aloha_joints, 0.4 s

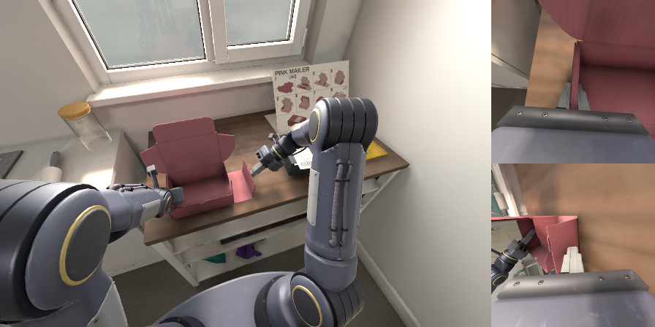R joints -8 36 -35 94 48 75 -45, 479 -189 801, 2 75 -66, 0 -66 -75, 0. L joints -64 37 -54 124 -11 2 27, 479 114 786, 60 0 -80, -1 -100 -1, 9. Torso joints 342. Base. Head -18 47. Camera 48 -26 1356, 65 -21 -73, -31 -95 0
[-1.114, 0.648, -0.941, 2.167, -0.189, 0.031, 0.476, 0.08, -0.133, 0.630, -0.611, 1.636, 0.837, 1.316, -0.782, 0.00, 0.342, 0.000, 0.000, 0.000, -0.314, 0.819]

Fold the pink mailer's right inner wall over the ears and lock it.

[-1.122, 0.666, -0.949, 2.180, -0.182, -0.009, 0.483, 0.06, -0.192, 0.542, -0.612, 1.743, 0.885, 1.179, -0.790, 0.44, 0.342, 0.000, 0.000, 0.000, -0.311, 0.819]
